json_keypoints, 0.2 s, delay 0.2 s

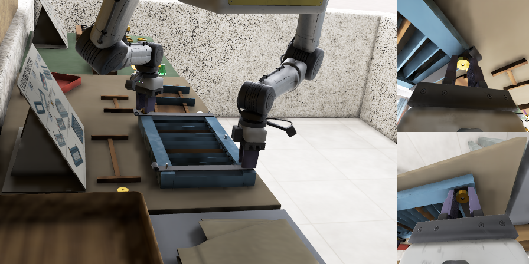R 14 -63 862, 0 0 -100, -92 39 0, 24. L 471 3 868, 0 0 -100, 93 37 0, 24. Base. Camera -954 761 1412, 77 -53 -36, -53 -84 9
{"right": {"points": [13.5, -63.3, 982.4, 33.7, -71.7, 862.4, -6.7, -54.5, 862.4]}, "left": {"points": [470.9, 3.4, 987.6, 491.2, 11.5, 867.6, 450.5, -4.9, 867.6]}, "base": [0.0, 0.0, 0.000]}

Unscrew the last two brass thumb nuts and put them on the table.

{"right": {"points": [13.5, -63.5, 983.5, 21.9, -58.1, 863.5, 4.8, -68.4, 863.5]}, "left": {"points": [470.5, 3.1, 987.6, 473.1, 12.8, 867.6, 468.3, -6.7, 867.6]}}
